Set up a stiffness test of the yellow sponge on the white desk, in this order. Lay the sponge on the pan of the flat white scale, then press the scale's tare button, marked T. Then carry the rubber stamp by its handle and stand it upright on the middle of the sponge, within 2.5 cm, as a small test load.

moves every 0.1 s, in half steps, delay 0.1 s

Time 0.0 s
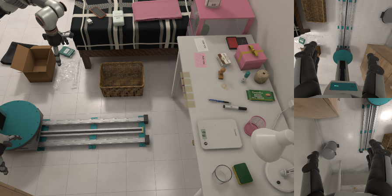C558 R357752334500600500495500600126t500425645i523574647m500574647r477574647e281720305 L389744472500600500505500400126t500576645i523426647m500426647r477426647e332701531

hold
B501500500
B505500499
B511500498
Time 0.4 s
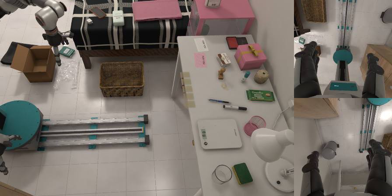C558 R358752334500600500495500600126t500425645i523574647m500574647r477574647e281720305 L389744472500600500505500400126t500576645i523426647m500426647r477426647e332701531

B517500498
B522500497
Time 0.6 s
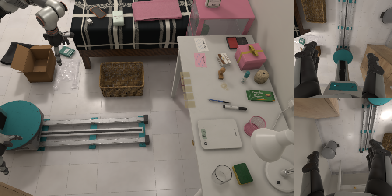C558 R359752334500600500496500600126t500425645i523574647m500574647r477574647e283720305 L391743472500600500504500400126t500576645i523426647m500426647r477426647e335701531

B527500496
B532500496
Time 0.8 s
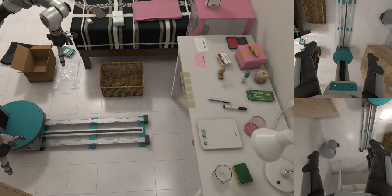C558 R363752334500600500496500600126t500425645i523574647m500574647r477574647e287720305 L396744472500600500504500400126t500576645i523426647m500426647r477426647e340701531

B536501495
B541501494
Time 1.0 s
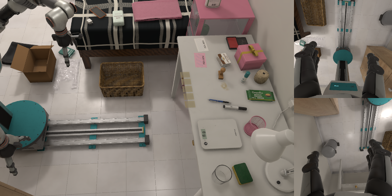C558 R369752333500600500497500600126t500425645i523574647m500574647r477574647e293720305 L403743471500600500503500400126t500576645i523426647m500426647r477426647e347701531

B546501493
B550501493
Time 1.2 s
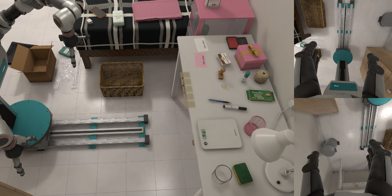C558 R377752333500600500498500600126t500425645i523574647m500574647r477574647e301720305 L412744470500600500502500400126t500576645i523426647m500426647r477426647e357701530

B553501493
B557502492
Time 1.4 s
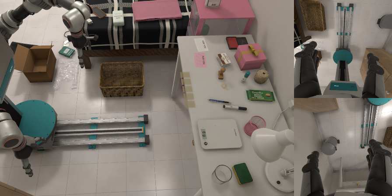C558 R387752332500600500499500600126t500425645i523574647m500574647r477574647e310720305 L423744469500600500501500400126t500576645i523426647m500426647r477426647e368701530

B560503491
B563504491
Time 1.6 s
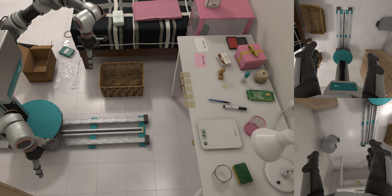C558 R398752331500600500500500600126t500425645i523574647m500574647r477574647e321720306 L436744468500600500500500400126t500576645i523426647m500426647r477426647e382701529

B566503491
B568504491
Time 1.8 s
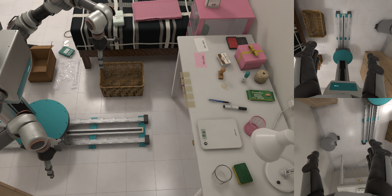C558 R410752331500600500501500600126t500425645i523574647m500574647r477574647e332720306 L450744467500600500499500400126t500576645i523426647m500426647r477426647e397701529

B569505490
B571505490
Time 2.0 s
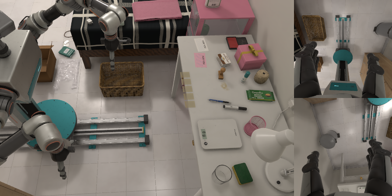C558 R423752329500600500503500600126t500425645i523574647m500574647r477574647e345720306 L465744465500600500497500400126t500576645i523426647m500426647r477426647e413701528

B572506490
B572507490
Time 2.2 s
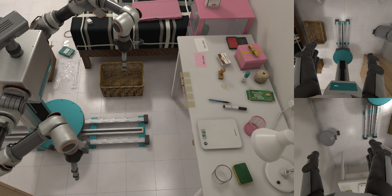C558 R437752329500600500504500600126t500425645i523574647m500574647r477574647e359720307 L481744463500600500496500400126t500576645i523426647m500426647r477426647e430701527

B572508490
B573508490
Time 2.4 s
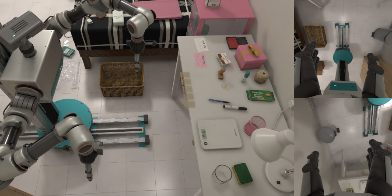C558 R451752328500600500506500600126t500425645i523574647m500574647r477574647e372720307 L497744462500600500494500400126t500576645i523426647m500426647r477426647e447701526

B572508490
B571508490
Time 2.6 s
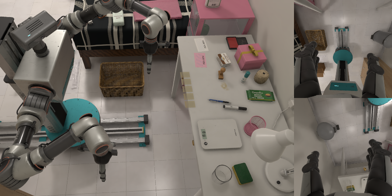C558 R465752327500600500507500600126t500425645i523574647m500574647r477574647e386720307 L513744461500600500493500400126t500576645i523426647m500426647r477426647e464701526

B569509490
B567510490
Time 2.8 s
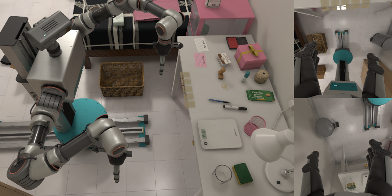C558 R479752326500600500509500600126t500425645i523574647m500574647r477574647e400720308 L530744459500600500491500400126t500576645i523426647m500426647r477426647e481701525

B565510491
B562509491
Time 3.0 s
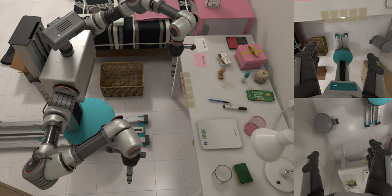C558 R492752325500600500511500599126t500425645i523574647m500574647r477574647e413720308 L545744457500600500489500401126t500576645i523426647m500426647r477426647e497701524

B559509491
B556510492
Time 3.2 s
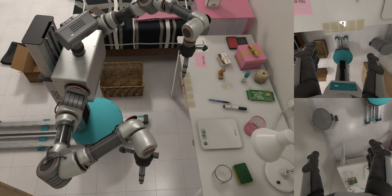C558 R505752325500600500512500599126t500425645i523574647m500574647r477574647e425720309 L559744456500600500488500401126t500576645i523426647m500426647r477426647e512701523

B553509493
B549509493
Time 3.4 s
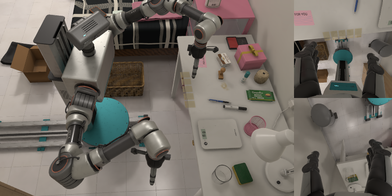C558 R516752324500600500513500599126t500425645i523574647m500574647r477574647e435720309 L571744454500600500487500401126t500576645i523426647m500426647r477426647e526701522

B544509494
B540508494
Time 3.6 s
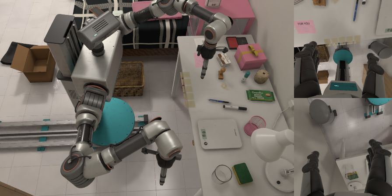C558 R525752324500600500514500599126t500425645i523574647m500574647r477574647e445720310 L583744454500600500486500401126t500576645i523426647m500426647r477426647e537701522

B536507495
B531506496
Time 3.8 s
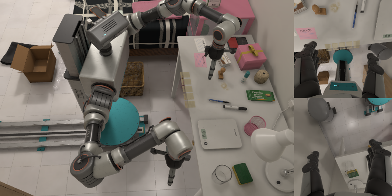C558 R533752323500600500515500599126t500425645i523574647m500574647r477574647e453720310 L592744453500600500485500401126t500576645i523426647m500426647r477426647e547701521

B526505496
B521504497
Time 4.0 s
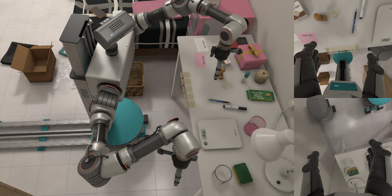C558 R540752323500600500516500599126t500425645i523574647m500574647r477574647e459720310 L599744452500600500484500401126t500576645i523426647m500426647r477426647e555701521

B515504498
B510503498
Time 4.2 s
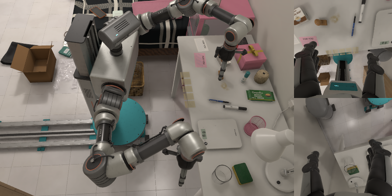C558 R544752323500600500516500599126t500425645i523574647m500574647r477574647e463720310 L604744451500600500484500401126t500576645i523426647m500426647r477426647e560701521

B505501499
hold
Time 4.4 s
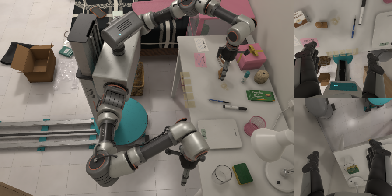C558 R546752323500600500517500599126t500425645i523574647m500574647r477574647e465720311 L606744451500600500483500401126t500576645i523426647m500426647r477426647e563701521

hold
hold
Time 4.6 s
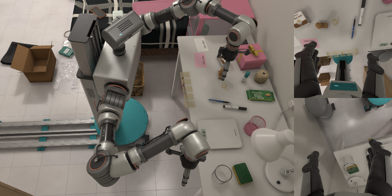C558 R546752323500600500517500599126t500425645i523574647m500574647r477574647e466720311 L606744451500600500483500401126t500576645i523426647m500426647r477426647e563701521

hold
hold
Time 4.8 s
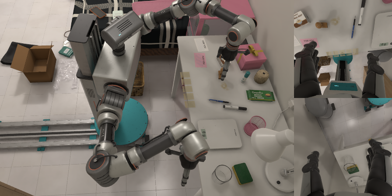C558 R546752323500600500517500599126t500425645i523574647m500574647r477574647e465720311 L606744451500600500483500401126t500576645i523426647m500426647r477426647e563701521

hold
hold
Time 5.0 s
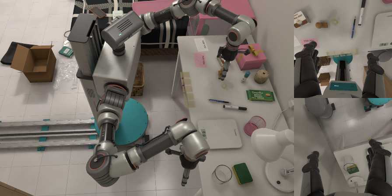C558 R546752323500600500517500599126t500425645i523574647m500574647r477574647e465720311 L606744451500600500483500401126t500576645i523426647m500426647r477426647e563701521

R522512516497510497500t500503500i500497500m500497500r500497500e517500501 L513522521500490500500t500497500i500503500m500503500r500503500
R548526533494522494500t500509500i500491500m500491500r500491500e536502501 L528544544500482500500t500491500i500509500m500509500r500509500
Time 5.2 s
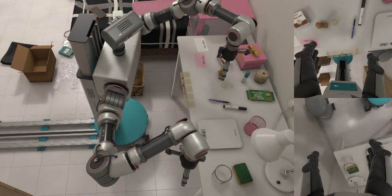C558 R547752323500600500518500598126t500425645i523574647m500574647r477574647e465720311 L606744452500600500484500401126t500576645i523426647m500426647r477426647e563701521

R567536546491528492500t500512500i500488500m500488500r500488500e551502503 L540562561500476500500t500488500i500512500m500512500r500512500
R575540552491530490500t500511500i500489500m500489500r500489500e557494508 L544568568500472500500t500489500i500511500m500511500r500511500
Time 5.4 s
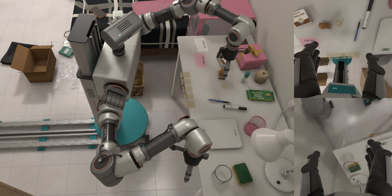C558 R553756328502600497527502596120t500430646i523568647m500568647r477568647e469720311 L610750457500600500492500400121t500570645i523432647m500432647r477432647e564703525

R575542552490532488500t500508499i500489499m500489499r500489499 L544570568500470500500t500491500i500511500m500511500r500511500
R575542552490534486500t500507499i500489499m500489499r500489499 L542568569500470500500t500493500i500511500m500511500r500511500
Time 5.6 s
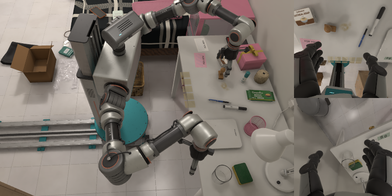C558 R561761333505600492539505592107t500437646i523561647m500561647r477561647e476720312 L615758465500600500504500400107t500564645i523439647m500439647r477439647e566706531

R575542554490534486500t500506500i500496500m500496500r500496500 L539564565500472500500t500494500i500511500m500511500r500511500
R575542554490534488500t500506500i500496500m500496500r500496500e578486530 L536558556500476500500t500494500i500511500m500511500r500511500
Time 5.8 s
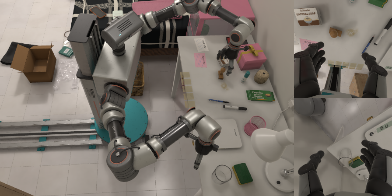C558 R570765339508599487551507586096t500440645i523554646m500554646r477554646e483716314 L620765473500600500515500401097t500560646i523446647m500446647r477446647e567709536

R574542549490534488500t500502500e581494532 L528544544500480500500t500493500i500511500m500511500r500511500
R572540543490532488500t500505501i500493500m500493500r500493500e576490537 L520530530500486500500t500492499i500511500m500511500r500511500
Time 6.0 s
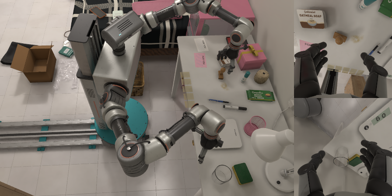C558 R578770345510598482562508578093t500443645i523553647m500553647r477553647e492714318 L623772479499600500524500403088t500557646i523452647m500452647r477452647e569713540

R565534534490532486500t500499500i500498500m500498500r500498500 L509514516501494497500t500491499i500511500m500511500r500511500
R560530525490534486500t500503500 L502504506t500490500i500505500m500505500r500505500
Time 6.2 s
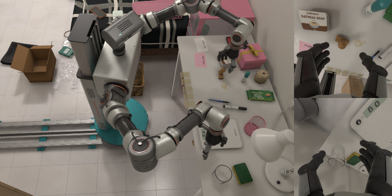C558 R586774349511597477571509570089t500444646i523550647m500550647r477550647e501713322 L625774481499600500528500404077t500553645i523458647m500458647r477458647e569715542

R562532519490534488500t500514499i500494500m500494500r500494500 Lt500490500i500505500m500505500r500505500
R571534512490532488500t500502499i500501500m500501500r500501500 Lt500490500i500504500m500504500r500504500
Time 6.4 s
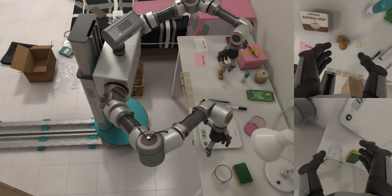C558 R592777352512595471580508559088t500444646i523550647m500550647r477550647e508712327 L625774481500600500528500404069t500548645i523462647m500462647r477462647e569715543

R584538501488530489500t500501499e573508555 Lt500490500
R591540489488530489500e576520558 Lt500498500
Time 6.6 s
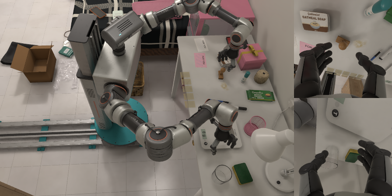C558 R600781352511593466587507549080t500450645i523548647m500548647r477548647e516713332 L625774481500600501528500404061t500543645i523464647m500464647r477464647e569715543

R587538477490530488500t500498500e570546545 Lt500487498i500509499m500509499r500509499
R579534470490528488500e560552538 Lt500496500i500501500m500501500r500501500
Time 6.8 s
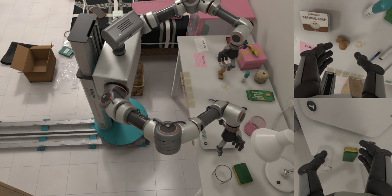C558 R610786351510592461592506538085t500448645i523550647m500550647r477550647e525715339 L625774482500600500528500404057t500540645i523465647m500465647r477465647e569715543

R561526469491524490500 Lt500489498i500505499m500505499r500505499
R544514474493518492500 Lt500501500i500497500m500497500r500497500
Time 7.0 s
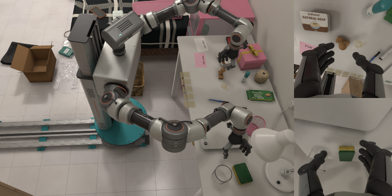C558 R618789347509590457596504528086t500447645i523550647m500550647r477550647e532721343 L625774481500600501528500404048t500535645i523469647m500469647r477469647e569715543

R524506484
R508500493497502497500
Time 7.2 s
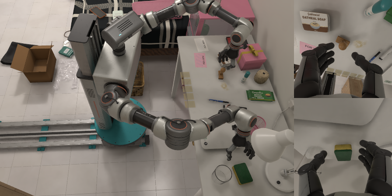C558 R622791345508589456598502522086t500447645i523550647m500550647r477550647e536724347 L625774481500600500528500404046t500533644i523469646m500469646r477469646e569715543

L500500500
Li500499500m500499500r500499500
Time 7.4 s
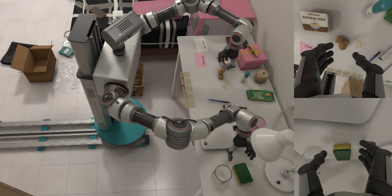C558 R623791345509589455598502521086t500447645i523550647m500550647r477550647e537725347 L625774481500600500528500404050t500535645i523467646m500467646r477467646e569715543

R501500496t500503500i500498500m500498500r500498500
R506506473t500506500
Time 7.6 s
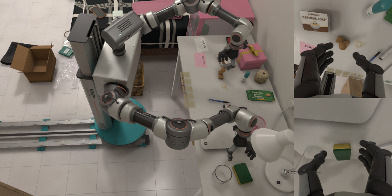C558 R623791345509589455598501522086t500447645i523550647m500550647r477550647e536725347 L625774481500600500528500404051t500535645i523467646m500467646r477467646e569715543

R511514446499500503500t500502500
R511522434t500506500i500497500m500497500r500497500
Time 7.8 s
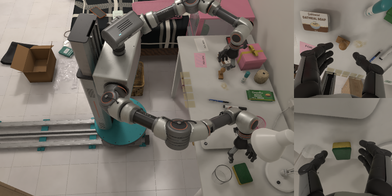C558 R624791340508589454598502522082t500450645i523549647m500549647r477549647e536725347 L625774482500600500528500404051t500535645i523466646m500466646r477466646e569715543

R510526436t500511500i500494500m500494500r500494500
R505526448t500499500i500499500m500499500r500499500
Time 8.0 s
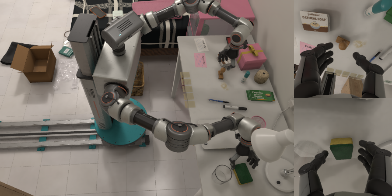C558 R625794333507589454598503521079t500452645i523548647m500548647r477548647e537728346 L625774481500600500528500404051t500535645i523466646m500466646r477466646e569715543

R503520463i500501500m500501500r500501500
R502512480i500503500m500503500r500503500
